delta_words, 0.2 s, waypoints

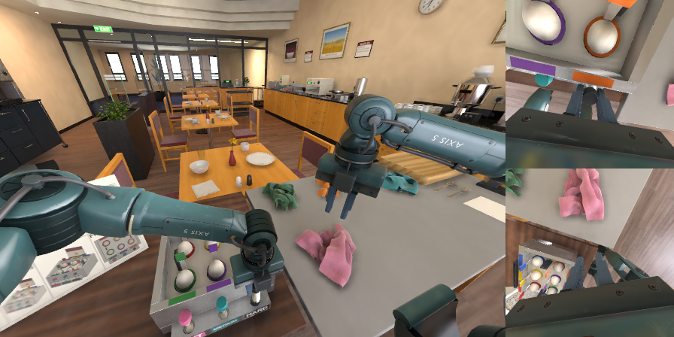R 191 269 287, 0 100 -1, 79 -1 -61, 22. L 7 465 221, -2 100 1, 95 1 32, 24. Base. Camera 583, 0 49 87, 100 0 0

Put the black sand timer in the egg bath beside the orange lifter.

R right 0 L down 3 close 8 B500500500
